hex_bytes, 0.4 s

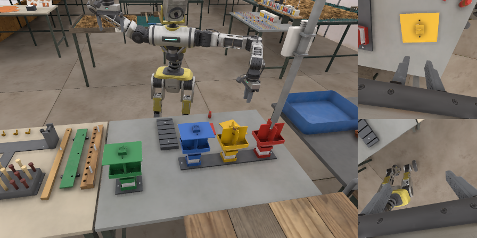R -358 334 1221, 0 100 0, -99 0 12, 110. L 402 634 1017, 1 100 0, -16 0 99, 32. Base. Camera 1651, 2 61 79, 100 -3 0

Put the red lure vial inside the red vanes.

800800800800800800000B0FA5BA0C800800800B5E800800800
